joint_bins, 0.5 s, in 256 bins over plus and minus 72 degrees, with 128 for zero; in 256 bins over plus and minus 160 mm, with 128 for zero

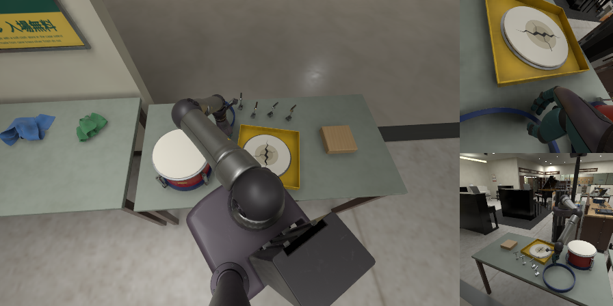R joints -3 102 -47 54 58 60 138, 538 -195 29, 34 1 -94, -94 -2 -34, 23, tips 15 28 124, 24 66 125, 6 65 125, -10 40 66, -21 39 59. Torso joints 875. Base. Head -33 63. Camera -4 119 1020, 37 -24 -90, -54 -84 0

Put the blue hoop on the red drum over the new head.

128 128 128 127 128 128 128 21 128 133 128 128 123 128 128 121 128 128 128 128 128 128 128 128 128 128 128 128 128
